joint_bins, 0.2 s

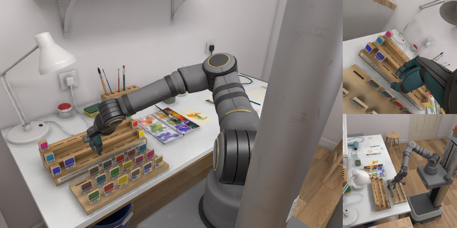R joints 47 70 76 115 -118 57 84, 526 101 117, 2 1 -100, 100 -2 2, 20, tips 13 23 104, 18 56 106, 3 55 105. Torso joints 563. Base. Camera -129 366 634, 64 -59 -49, -67 -75 2

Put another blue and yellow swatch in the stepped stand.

162 122 126 159 115 118 133 62 128 128 128 128 128 128 128 128 128 128 128 128 128
